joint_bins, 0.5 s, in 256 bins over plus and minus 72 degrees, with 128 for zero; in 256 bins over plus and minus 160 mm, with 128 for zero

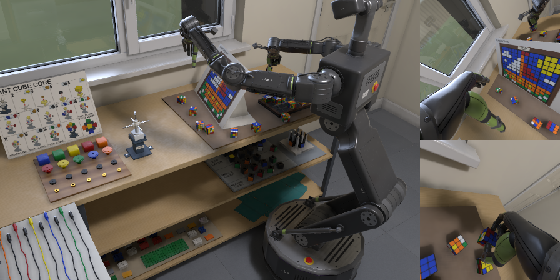R joints 69 34 -73 65 35 -88 92, 628 -345 96, 0 0 -100, 47 -88 0, 17, tips 17 25 107, 17 70 107, 7 43 67, -10 40 59, -21 39 54. L joints 86 29 -43 47 77 -89 -35, 652 255 339, 0 -1 -100, -67 74 -1, 96, tips 15 12 123, 21 -106 124, 4 -106 125, -13 -107 122, -28 -104 102. Torso joints 411. Base. Camera -529 1457 1086, 54 -61 -58, -73 -68 3

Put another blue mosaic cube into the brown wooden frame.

121 160 126 178 137 157 89 7 128 128 128 128 127 129 128 129 126 127 129 126 128 129 127 128 128 128 127 128 128 128 255 128 128 128 128 128 128 128 128 128 128 128 128 128 128 128 128 128 128 128
